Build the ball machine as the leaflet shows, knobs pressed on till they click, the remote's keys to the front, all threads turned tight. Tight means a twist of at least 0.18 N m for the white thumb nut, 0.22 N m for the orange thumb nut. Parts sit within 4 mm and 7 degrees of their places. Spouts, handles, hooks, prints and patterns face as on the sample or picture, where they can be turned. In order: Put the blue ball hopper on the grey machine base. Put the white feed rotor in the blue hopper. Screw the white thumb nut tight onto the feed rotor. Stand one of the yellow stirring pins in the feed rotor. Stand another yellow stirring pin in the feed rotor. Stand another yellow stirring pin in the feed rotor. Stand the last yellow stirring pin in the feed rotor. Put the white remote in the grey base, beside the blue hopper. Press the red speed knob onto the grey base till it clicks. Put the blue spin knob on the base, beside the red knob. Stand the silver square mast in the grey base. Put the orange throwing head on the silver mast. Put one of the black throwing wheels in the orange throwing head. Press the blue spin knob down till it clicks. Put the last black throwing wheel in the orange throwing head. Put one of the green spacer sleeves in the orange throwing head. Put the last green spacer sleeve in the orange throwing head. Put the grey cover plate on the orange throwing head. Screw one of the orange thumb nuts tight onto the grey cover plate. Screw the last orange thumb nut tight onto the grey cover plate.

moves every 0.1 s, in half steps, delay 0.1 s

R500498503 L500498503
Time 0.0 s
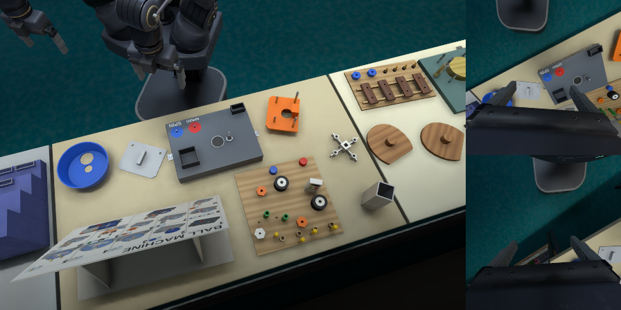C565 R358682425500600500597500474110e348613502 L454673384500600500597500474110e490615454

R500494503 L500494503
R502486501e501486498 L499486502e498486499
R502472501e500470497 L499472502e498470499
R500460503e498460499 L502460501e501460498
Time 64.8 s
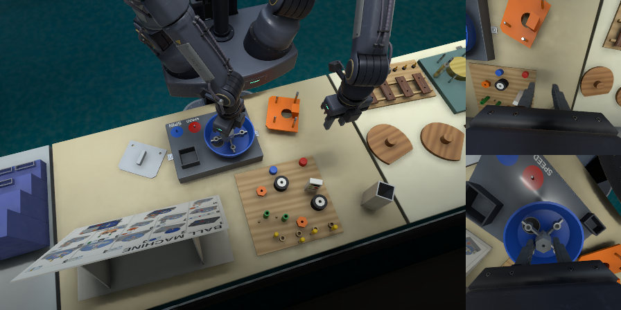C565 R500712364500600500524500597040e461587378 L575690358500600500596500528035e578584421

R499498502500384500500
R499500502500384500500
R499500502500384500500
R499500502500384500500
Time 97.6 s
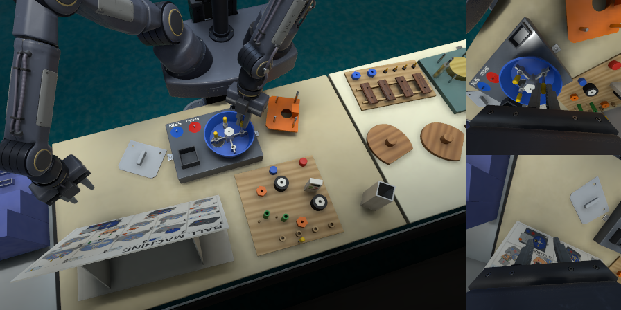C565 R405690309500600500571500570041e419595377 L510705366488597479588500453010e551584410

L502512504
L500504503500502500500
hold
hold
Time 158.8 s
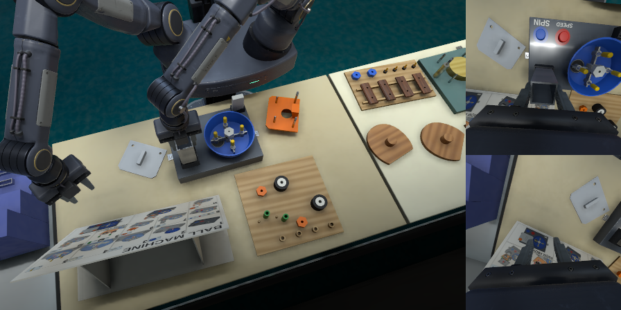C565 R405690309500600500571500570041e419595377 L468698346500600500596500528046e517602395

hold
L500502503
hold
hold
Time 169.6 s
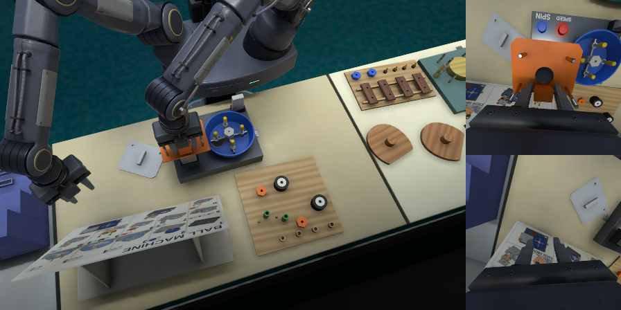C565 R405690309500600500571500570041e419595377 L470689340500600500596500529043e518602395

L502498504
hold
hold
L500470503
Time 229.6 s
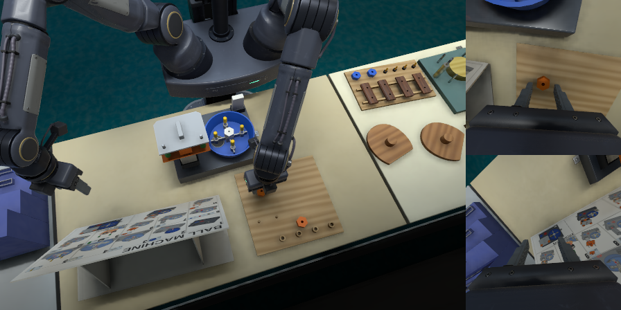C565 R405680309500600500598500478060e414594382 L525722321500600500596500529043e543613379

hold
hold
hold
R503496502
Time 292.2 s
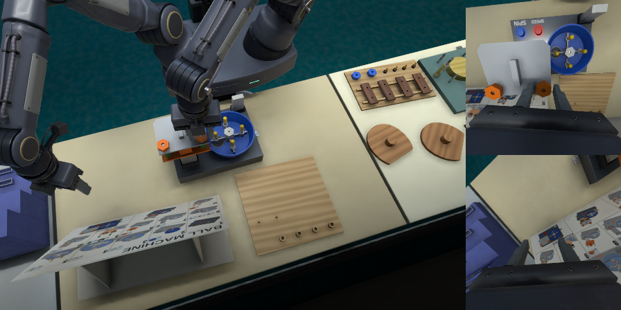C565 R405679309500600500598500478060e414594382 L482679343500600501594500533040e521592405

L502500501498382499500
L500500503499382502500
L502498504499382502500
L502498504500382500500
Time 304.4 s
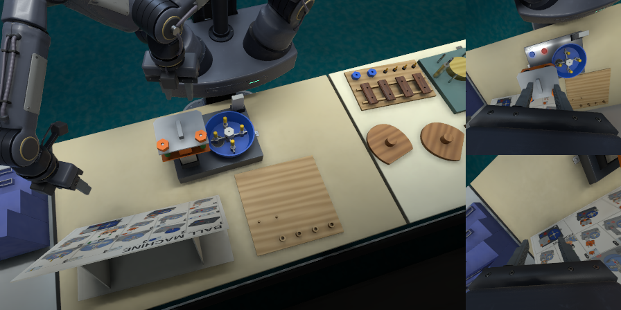C565 R405679309500600500598500478060e414594382 L467653364500600500600500504041e523583420

L463452557500462500500
L478460536500476500500
L491468518500488500500
L500482507
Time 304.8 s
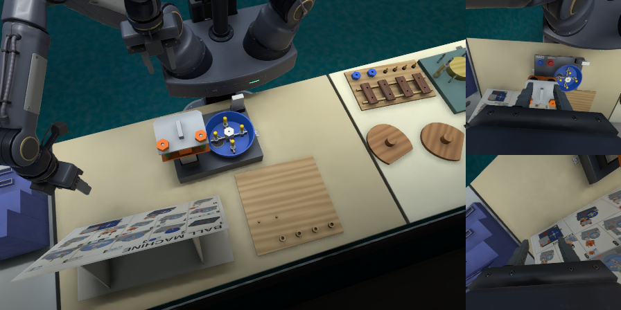C565 R405679309500600500598500478060e414594382 L460644374500600499596500528041e521582425

hold
hold
hold
hold
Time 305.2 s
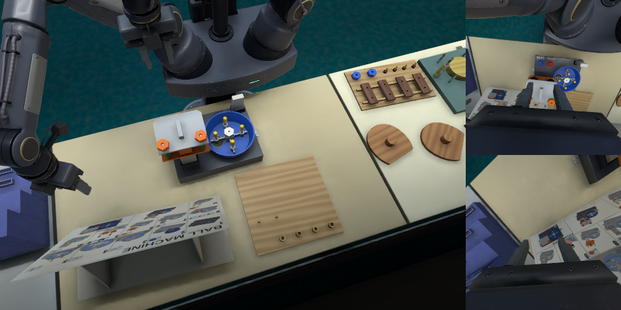C565 R405679309500600500598500478060e414594382 L460643374500600500596500528041e521582425

hold
hold
hold
hold
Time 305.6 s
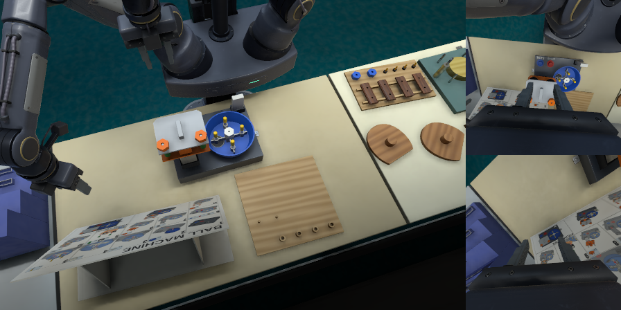C565 R405679309500600500598500478060e414594382 L460643374500600500596500528041e521582425

hold
hold
hold
hold
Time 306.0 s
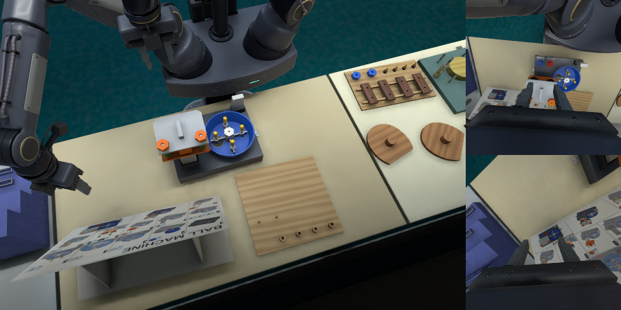C565 R405679309500600500598500478060e414594382 L460643374500600500596500528041e521582425

done
